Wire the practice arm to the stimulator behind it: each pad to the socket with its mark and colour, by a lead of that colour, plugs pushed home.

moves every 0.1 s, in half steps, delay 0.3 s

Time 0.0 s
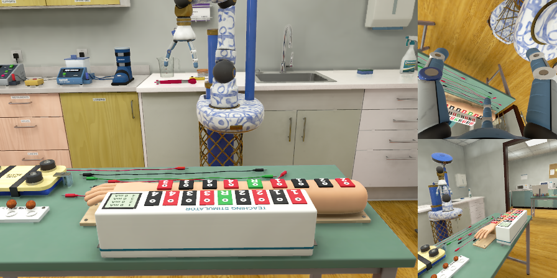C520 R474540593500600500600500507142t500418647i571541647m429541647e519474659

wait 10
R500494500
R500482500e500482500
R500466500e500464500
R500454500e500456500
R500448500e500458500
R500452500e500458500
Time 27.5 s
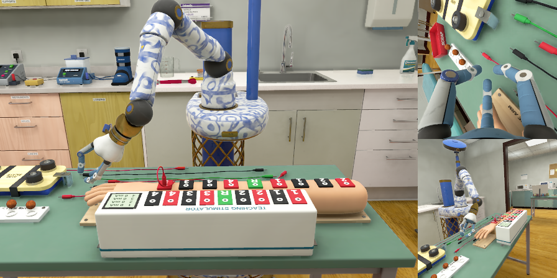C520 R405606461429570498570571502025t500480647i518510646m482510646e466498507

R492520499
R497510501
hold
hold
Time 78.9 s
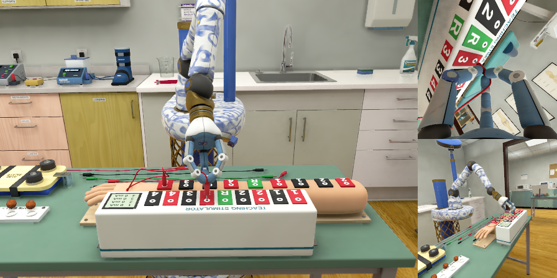C520 R497582406507566425507425435007t500481647i507500641m492500642e502480505

hold
hold
R500508500513500499500
R502514501526500500500
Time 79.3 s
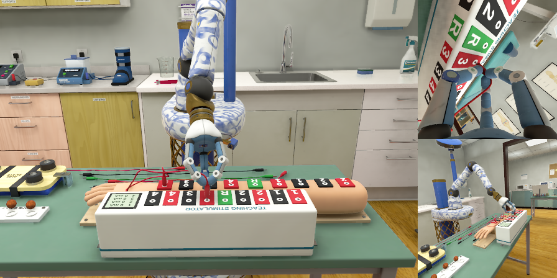C520 R497583406507566425507425435007t500481647i507500641m492501642e502480505

R501512498535500504500
R500508496539500506500e370514474
R496506494536500502500i489496493m512494493e390528472
R497512497530500500500i489495493
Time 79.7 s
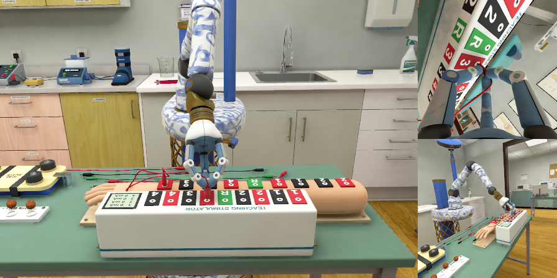C520 R497584406507574433507433426008t500481647i507502641m492504642e490479503

R500514500522498501500
R502514501
hold
hold
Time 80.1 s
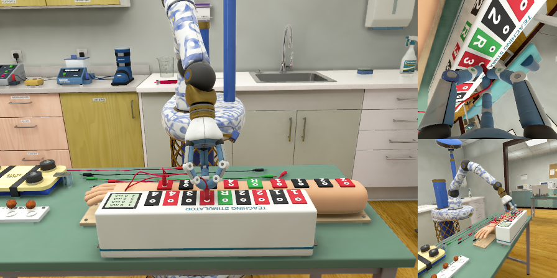C520 R497585406504588452509452413008t500481647i507503641m491504642e474484499

hold
hold
hold
hold
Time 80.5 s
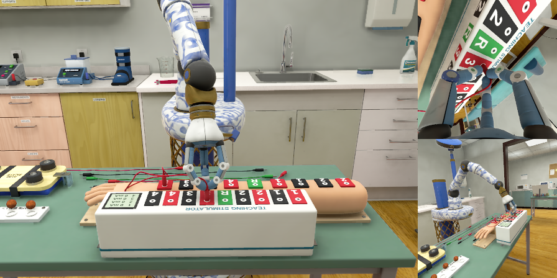C520 R497585406504589454509454412008t500481647i508502641m491503642e474484498

R500508500t500498500i513510506m489508505
R500506500i515512507m487510506
R500502500t500498500i517513507m486511506
R502496501i506504502m495504502
R502494501i499499499m501499499
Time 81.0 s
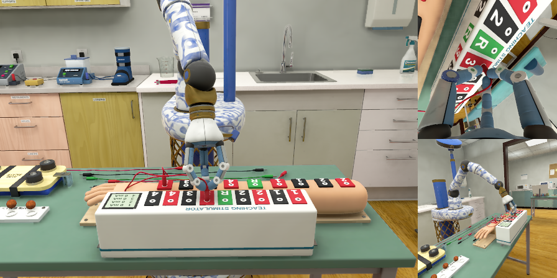C520 R497586406505589455509454412021t500480647i515508645m485508646e474484498

R501494498i496497499
R497488497
R495478496
R494464493m501499500
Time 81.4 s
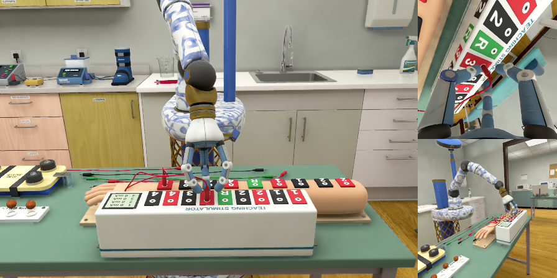C520 R497585406505589455509455411028t500479647i519512647m481511647e474484498

R495452491
R494444493
R495444496
R497452497
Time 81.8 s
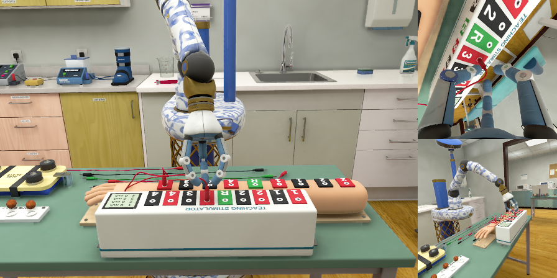C520 R496577404505589455509454411027t500479647i518511647m481511647e472482500

R499464497
R499476497
R499484497
R500492500
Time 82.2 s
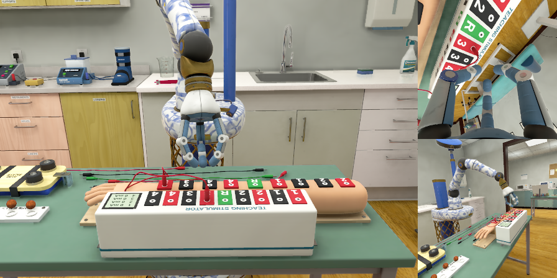C520 R496567404505589455509455411026t500479647i518511647m482510647e471479503

hold
hold
hold
B499503500
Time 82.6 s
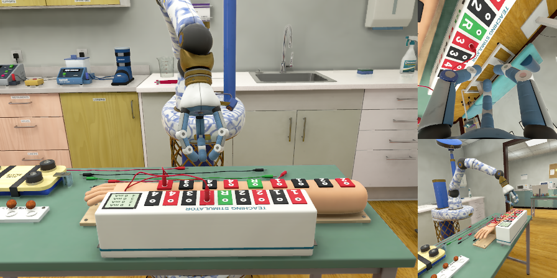C520 R495565404505589455509455411026t500479647i518511647m482510647e471479504

B497510500
B494520500
B491529500
R502498501 B489535500
B489536500
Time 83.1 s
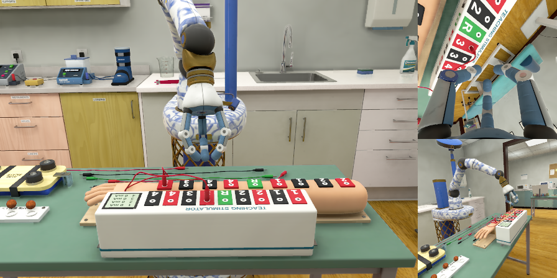C520 R499565405505589455509455411026t500479647i518511647m482510647e475479505

B490534500
B492528500
B494520500
R498500499 B497509500
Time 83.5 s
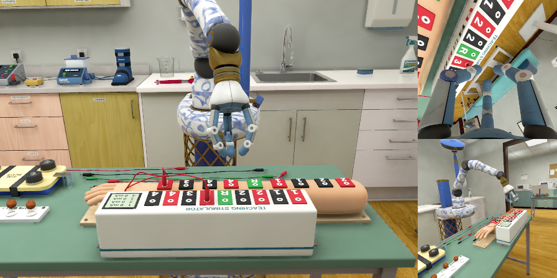C520 R516565410505589455509455411026t500479647i518511647m482510647e490479510

hold
hold
hold
hold
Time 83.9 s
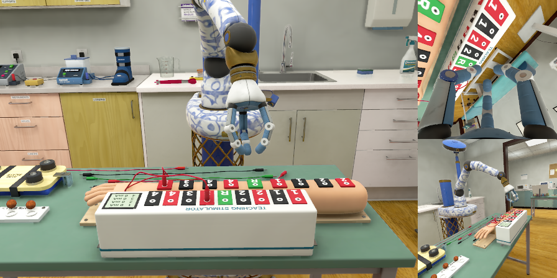C520 R520565411505589455509455411026t500479647i518511647m482510647e496479511

hold
hold
R503486503502502501500t500501500i499499500m501500500
R506472507504508500500
R512474514511518500500
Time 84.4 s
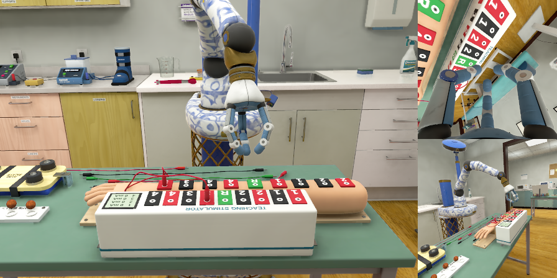C520 R520565411505589455509455411026t500479647i518511647m482510647e495479511

R519484521515526500500
R527496529522536499500
R531506535527544498500
R533516536528548495500
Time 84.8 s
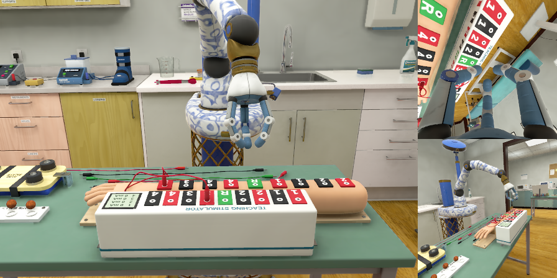C520 R522561414501591460501460409025t500480647i517510647m482510647e500478512

R533520536527548492500
R530522537526546490500
R530526537524546489500
R530526537523546486500
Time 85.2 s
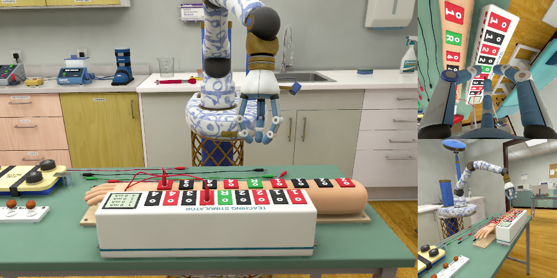C520 R528563421493597479469478408024t500480647i517510647m483510647e507481508

R530528537524546484500
R529530539521548481500
R529532539520548478500
R527532538517546477500
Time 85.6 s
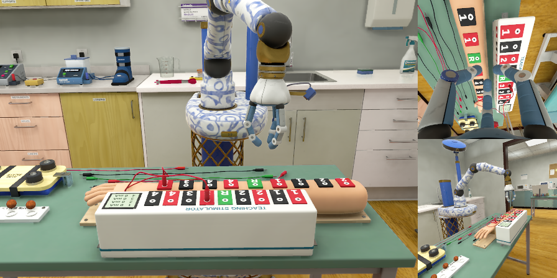C520 R535568430499600498438497422024t500480647i517510647m483510647e510485505

R528532536515546476500e471498503
R529534539513546475500
R529536539512548472500
R528536540509548473500
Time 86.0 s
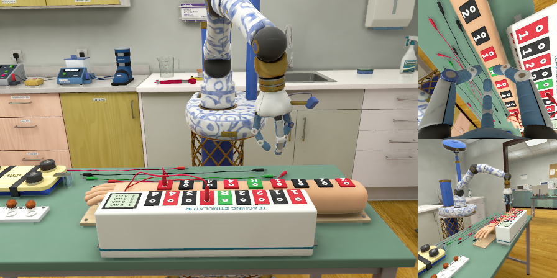C520 R543576440518598510414521454024t500480647i517510647m483510647e506485505

R528538540506546472500
R529540539502546470500
R531542539501546472500
R531546539498548473500
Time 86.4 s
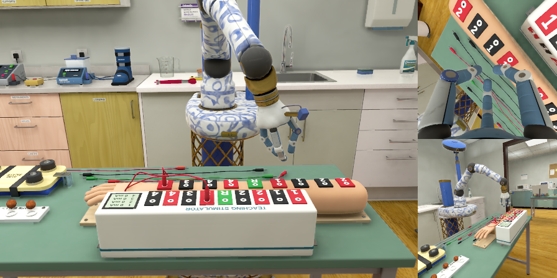C520 R549583447537592507409538484024t500480647i517510647m483510647e500483507

R533548540495548472500
R533554540492546473500
R534558538491544475500
R535560530490540478500
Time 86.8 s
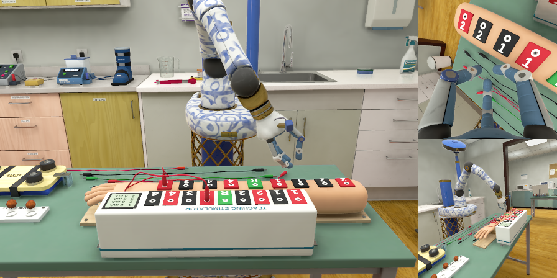C520 R558594456557581487421559518024t500480647i517510647m483510647e488484508

R533558519490532483500
R528552506494518489500
R523546497496508494500
R516534494
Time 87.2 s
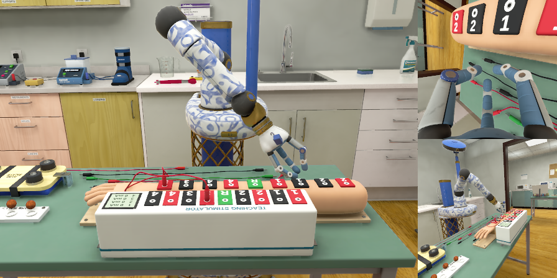C520 R564606462562571467437570534024t500480647i517510647m483510647e464515501

R509520495
R503510497
hold
hold
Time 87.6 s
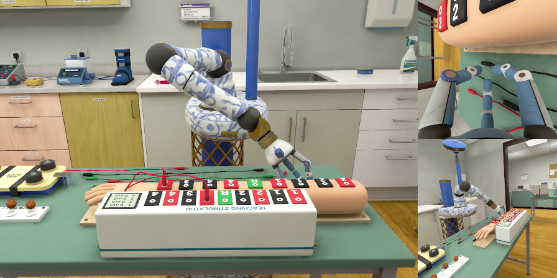C520 R569614461563568462442573536024t500480647i517510647m483510647e463528498

hold
hold
R507502494
R516504487500498500500
R520506485
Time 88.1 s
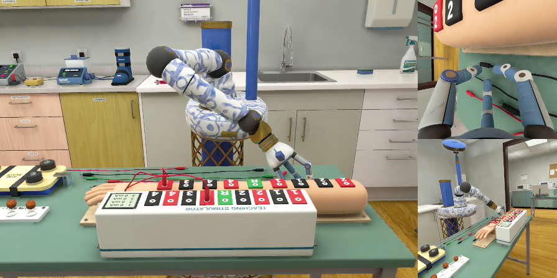C520 R569615461563568462442573536024t500480647i517510647m483510647e463528498

R517508486500498500500
R509510493
R503512497
R500512500
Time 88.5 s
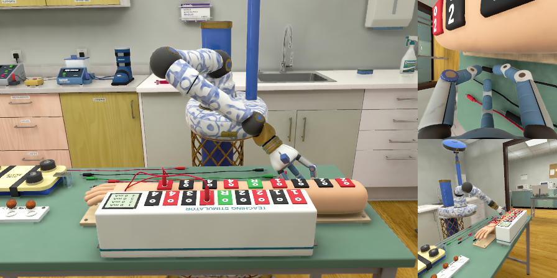C520 R573617458563568463442573535024t500480647i517510647m483510647e467529495

R499512502
R499508502
R500506500
R500506500i500501500
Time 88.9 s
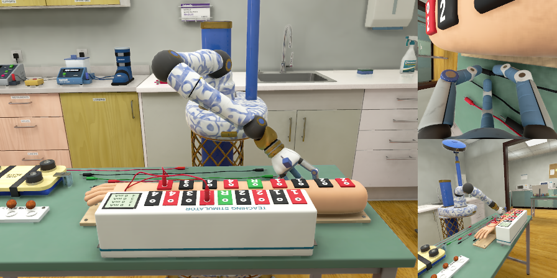C520 R573619458563568463442573535024t500480647i517510647m483510647e467532495

Ri500502500
hold
Ri500504501m500503501
hold
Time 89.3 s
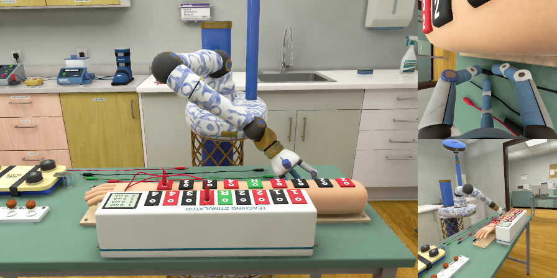C520 R573620458563568463442573534022t500480647i517508646m483508646e467533495

R501504498m500504501
R501506498i500505501
Rm499505501
Ri500506501
Rm499506501
Ri500507501
Rt500505500i493498501m507498501
Ri488495495m512495495
Ri489496495m511496495
Ri496499498m503499498
R500500500i495499498m505499498
Ri494498498m506499498
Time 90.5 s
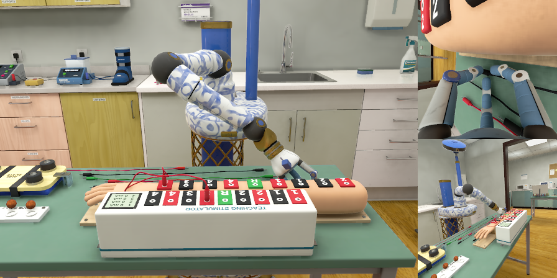C520 R573621458563568463441573535009t500484647i510505644m490505644e467533495

Ri493498497m507498497
Ri493498497m507498497
Ri493498497m508498497
Ri492498497
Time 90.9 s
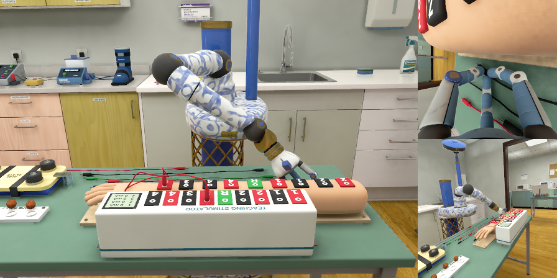C520 R573621458563568463442573535007t500485647i508504644m491504644e467533495

hold
hold
hold
R500484500
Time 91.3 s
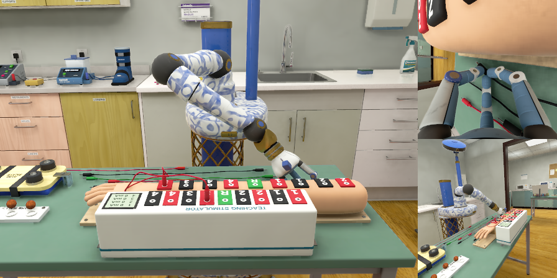C520 R573621458563568463442573535006t500485647i508503644m492503644e467533495

R499466502500498500500
R498446504501492503500
R496434505504484506500
R491434507506468511500
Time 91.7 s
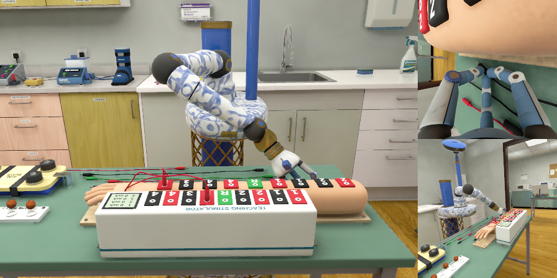C520 R573618457563568463442573535005t500485647i507503644m492502644e467530495

R489440506506456516500
R488444502505450518500e618362534
R488450497505448519500
R485458496502448520500
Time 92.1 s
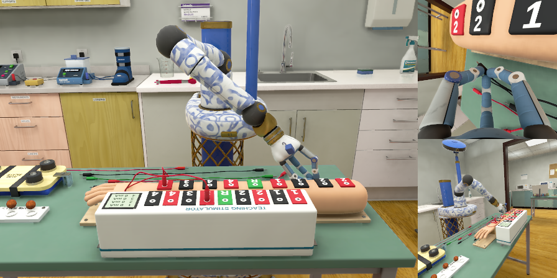C520 R571606459564573476432569525005t500485647i507503644m492502644e480500499

R486462492499448522500
R487466490499448522500
R488470488497450523500
R488472488494450524500
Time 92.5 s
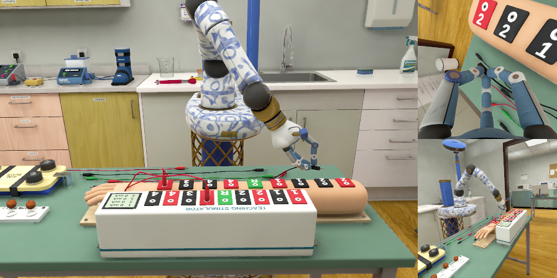C520 R568595460558581500419558498005t500485647i507503644m492502644e499486504

R488472486492450523500
R491474485491450522500
R491476485489450521500
R492476483485452520500
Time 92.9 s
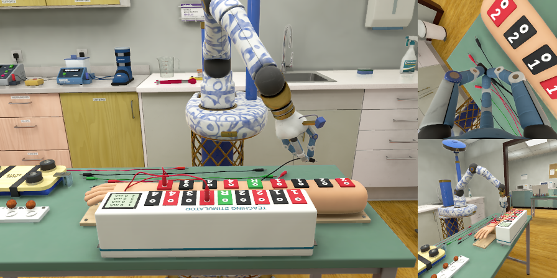C520 R565589458540590516417543465005t500485647i507503644m492502644e509485505

R490476483483452519500
R490476483481452518500
R492478483479454517500
R492480483476454516500
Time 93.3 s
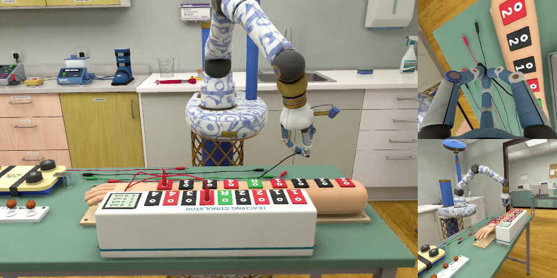C520 R562583454520596518430527433005t500485647i507503644m492502644e516485505

R492480483472454514500
R492480483470456513500e502474527
R494482484469458511500
R492484483466458507500
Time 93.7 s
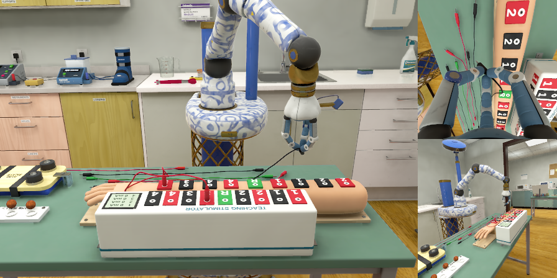C520 R560579450503600506457507410005t500485647i507503644m492502644e520481509

R494484484465460505500
R494486484462462503500
R495490482461464500500
R495492482460466498500
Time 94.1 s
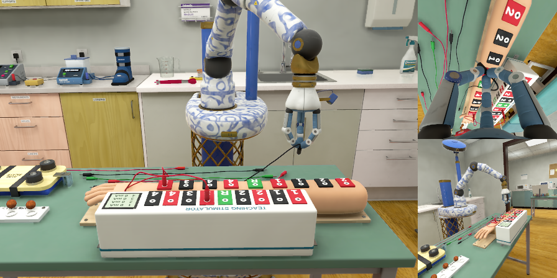C520 R558575445498598482488482402005t500485647i507503644m492502644e518475517

R496494483460468496500
R498496490467476495500
R501500494478486495500
R499502493483490495500
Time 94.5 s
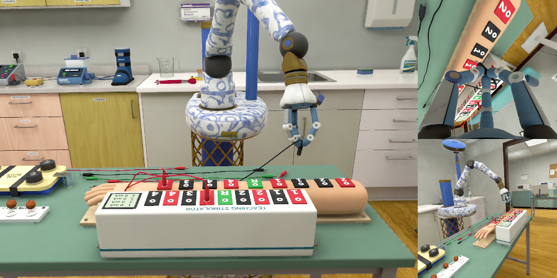C520 R557573440507589454513454412005t500485647i507503644m492502644e519469525

R500510496485490496500
R498510499486490496500e592510533
R501512498483490495500
R501518492473488491500
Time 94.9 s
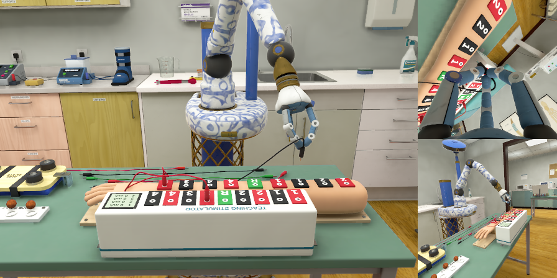C520 R557573438516579441520439423005t500485647i507503644m492502644e527468530

R500522485470490494500e612562509
R495532487481496498500e575556493
R496536494e543542486
R498530499e524528489
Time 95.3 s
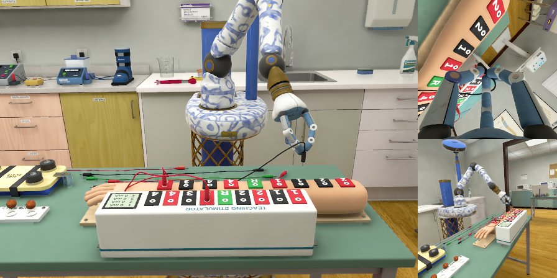C520 R558577438526569433523428435005t500485647i507503644m492502644e551476535

R500518500
hold
hold
hold
